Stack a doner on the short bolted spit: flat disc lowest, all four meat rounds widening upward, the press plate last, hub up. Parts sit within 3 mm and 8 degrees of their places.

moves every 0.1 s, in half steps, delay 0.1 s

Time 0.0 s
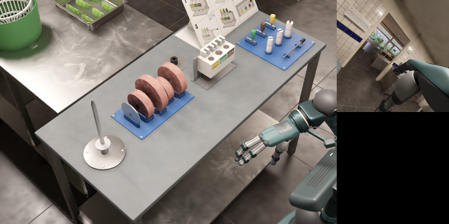C549 R550769439456588480417452472096t515488623i521606624m504606625e630818474

hold
R500498500
R501492499e500492500
R500484500e501484501
R500478500e501476501
R501472499e501470501
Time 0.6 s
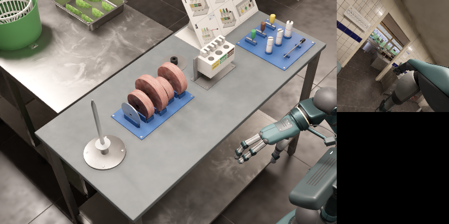C549 R549766439456588480417452472096t515488623i521606624m504606625e630816474

R500464500e501464501
R500456500e497458500
R500450500e490454495
R500446500e486454494
R499450501e490454495
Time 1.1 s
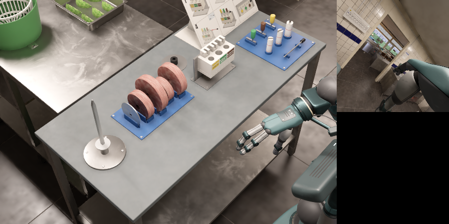C549 R550755438456588480417452472096t515488623i521606624m504606625e629806473

R500454500e496456498
R500456500e500458500
R500458500e500458500
R500460500e504458502
R500458500e503458500
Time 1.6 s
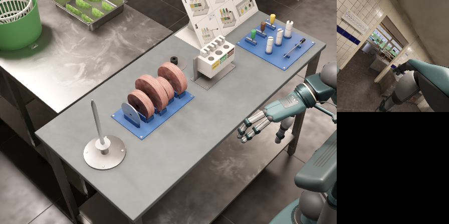C549 R550743438456588480417452472096t515488623i521606624m504606625e627794472

R500456500e500456500
R500458500e501458501
R500460500e504458502
R500456500e500458500
R500456500e500458500
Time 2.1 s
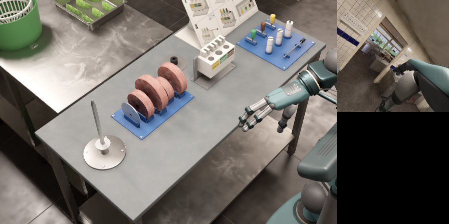C549 R550732439456588480417452472096t515488623i521606624m504606625e628783473

R500460500e503458500
R500460500e504460502
R500456500e499458499
R500456500e500458500
R500456500e499456499
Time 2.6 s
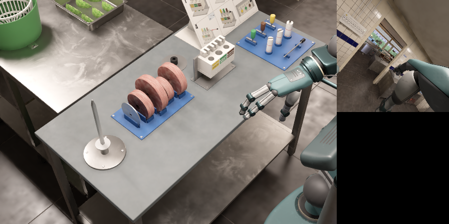C549 R549721438456588480417452472096t515488623i521606624m504606625e627772473

R501458501e501458501
R500460500e503458500
R500458500e500458500
R500458500e501458501
R500458500e501458501
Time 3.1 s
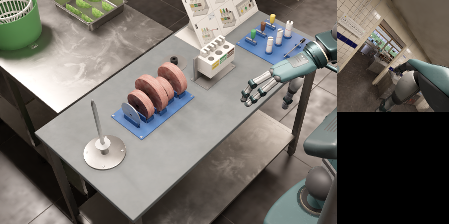C549 R550709439456588480417452472096t515488623i521606624m504606625e627761473

R500458500e501458501
R500458500e501458501
R500456500e500458500
R500456500e500456500
R500456500e499456499
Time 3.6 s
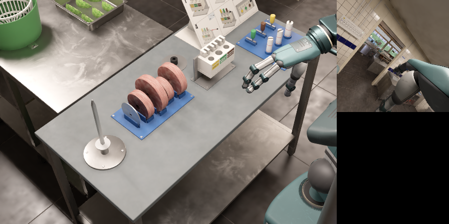C549 R550698439456588480417452472096t515488623i521606624m504606625e628749473

R500458500e501458501
R500458500e500458500
R500458500e501458501
R500460500e506458503
R500466500e515460505
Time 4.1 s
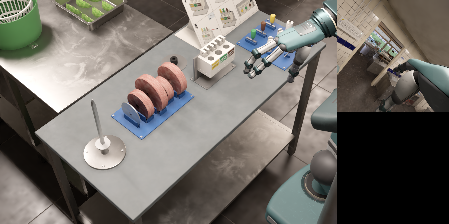C549 R549687438456588480417452472096t515488623i521606624m504606625e628738473

R501474501e517466506
R501480501e508478503
R500488500e500488500
hold
hold
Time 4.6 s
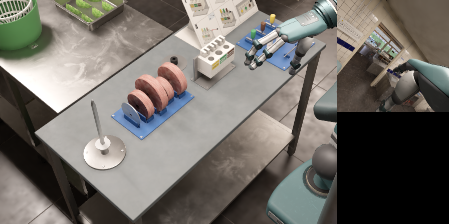C549 R549682439456588480417452472096t515488623i521606624m504606625e630731474

hold
R500498500
hold
B502500500
B512500500
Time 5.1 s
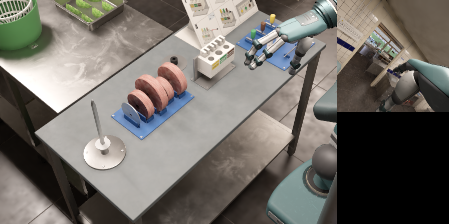C549 R549682438456588480417452472096t515488623i521606624m504606625e630731474

B527500500
B542500500
B551500499
B553500498
B547500498
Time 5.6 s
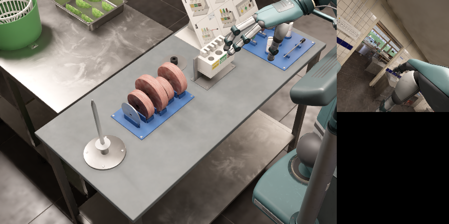C549 R538682452456588480417452472096t515488623i521606624m504606625e620731485

B534500498
B518500499
hold
hold
hold
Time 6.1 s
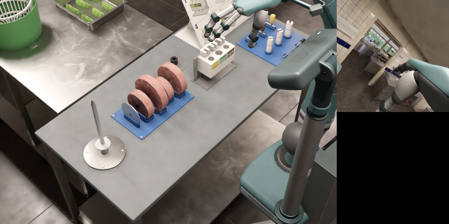C549 R530682461456588480417452472096t515488623i521606624m504606625e610731497

hold
hold
hold
hold
hold
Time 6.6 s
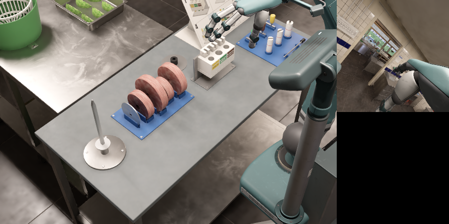C549 R530682461456588480417452472096t515488623i521606624m504606625e610731496

R456530511509506497500t500503501i500497501m500496500
R412560523520510495500t500512501i500488501m500488500
R387574529523510492500m500488500
R384574532523508492500t500512500i500489500m500488500
R387574535523506492500t500511500i500489500m500488500
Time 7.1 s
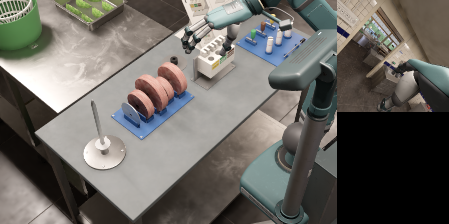C549 R512694466459591494413460472080t515499624i521594626m504595625e609730494

R389574536522504491500t500512500i500488500m500488500
R390578538523502489500t500513500i500489500m500488500
R394584542523500489500t500511500i500489500m500488500
R404586549520500489500t500510500i500490500m500490500
R415590555520500489500t500503500i500494500m500495500
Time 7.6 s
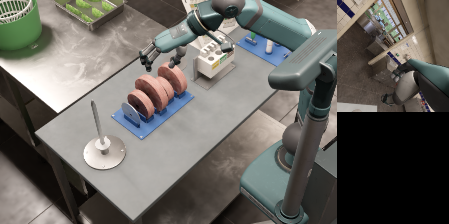C549 R485714476469594513409474467045t515517625i521576626m504576625e596729491

R423596561520500486500t500503500i500497500m500497500
R432600564520498486500t500499500i500498500m500499500
R443604570519498488500t500504499i500496499m500498499
R454604576517500486500t500503500i500499500m500499500
R465604580516500485500t500504500i500498500m500498500
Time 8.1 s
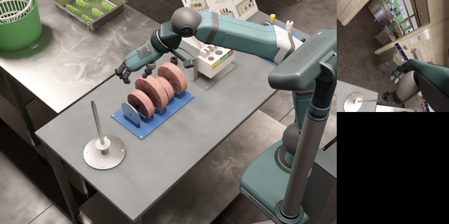C549 R467740493480594529407492463034t515521624i521570625m504571625e585730490

R472606581515500486500t500501500i500502500m500500501
R479608583515500486500m500501500
R483608584513498485500t500499500m500501500
R482606583513498485500
R480606584512498486500
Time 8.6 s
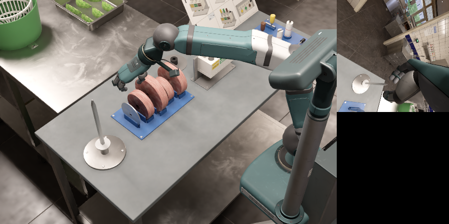C549 R461769514493591540408509462034t515523624i521571625m504571625e578731493

R480608584510498485500
R483608584509496483500
R482608583509496483500
R482606583508494485500
R482606583508494485500
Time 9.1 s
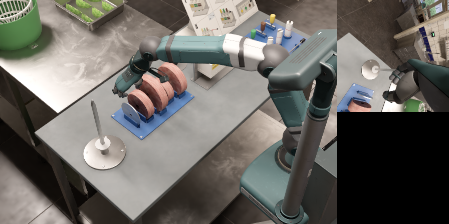C549 R456797536505588548412526461034t515523624i521571625m504571625e564735499

R483606584506494486500
R483608584506494486500
R482606583505492485500
R482608583505492485500
R483608579503492486500
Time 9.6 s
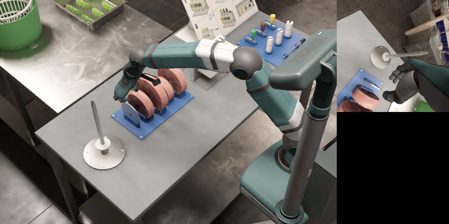C549 R452825557514584552419540457034t515523624i521571625m504571625e547746510

R488606558502494490500
R493596537502496496500
R497558517501498499500
R500520506
hold
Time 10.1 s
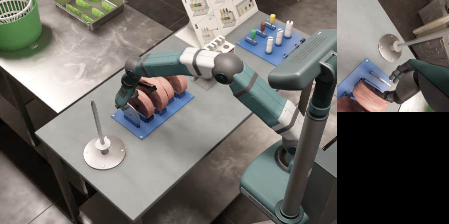C549 R450847569518582554424546455034t515523624i521571625m504571625e535760519

hold
hold
hold
R494520503
R488542508500498497500
R490552510
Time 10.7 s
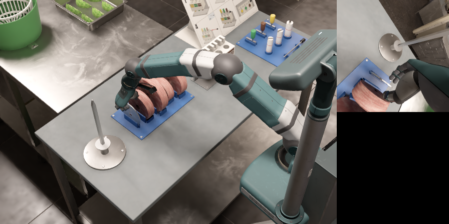C549 R449850569518582554424546455034t515523624i521571625m504571625e535761520

R496548504
R501540499
R501532499
R500522500
hold
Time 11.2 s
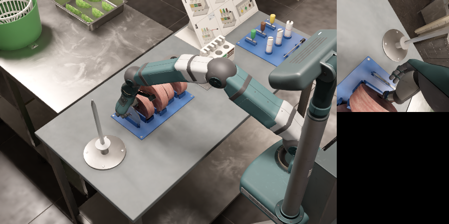C549 R448861570518582554425547454034t515523624i521571625m504571625e531767522

hold
hold
Rt500505500i500496500m500495500
hold
Ri500496500m500495500
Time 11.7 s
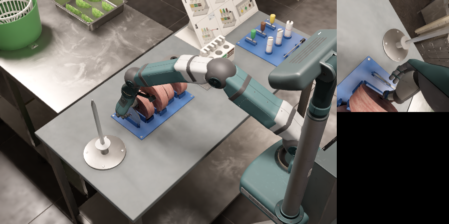C549 R448861570518582554425547454030t515525624i521570625m504569625e531767522

Rt500504500i500496500m500495500
Rt500504500i500496500m500495500
Rt500504500i500496500m500495500
Rt500504500i500496500m500495500
Rt500504500i500496500m500495500
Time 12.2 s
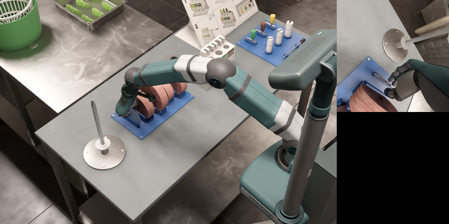C549 R448861570518582554425547454017t515531624i521563625m504561625e531767522

Rt500504500i500495500m500495500
Rt500504500i500495500m500494500
Rt500499500i500495500m500500499
Ri500495500m500500499
Ri500495500
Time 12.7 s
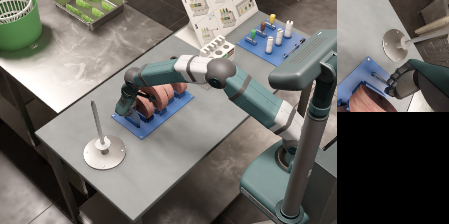C549 R448861570518582554425547454009t515533625i521557626m504558626e531767522

Rt500506498i500498499m500497499
Rt501514496i500495497m500494498
Rt502520493i499491495m500493497
Rt502518494i499490495m500492497
R504494504500502500500t502515495i499490496
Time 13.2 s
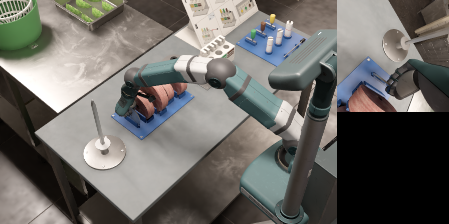C549 R448861569518582554425547454004t515537623i521554624m504558625e531767522

R505488509m501491496
R507480510
R505472509m501490495
R503468506
R500466503500500500500
